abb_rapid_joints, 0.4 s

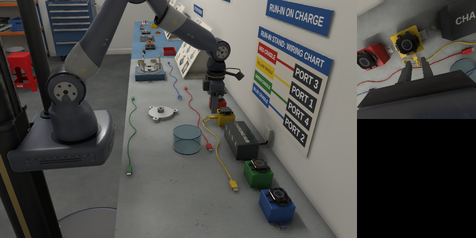R joints -7 44 78 0 58 12, 555 67 919, -1 0 -100, -8 -100 0, 27. Torso joints 508. Base. Camera 305 -850 1379, 11 87 -47, 99 -13 0
MoveAbsJ [-7.5,43.8,78.1,0.3,58.4,12.0], vmax, fine, tool0;
g_MoveTo 27.0;
Set_torso [507.8];
Set_base [0.0,0.0,0.0];

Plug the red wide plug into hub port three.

MoveAbsJ [-4.2,39.6,78.6,0.3,62.0,25.0], vmax, fine, tool0;
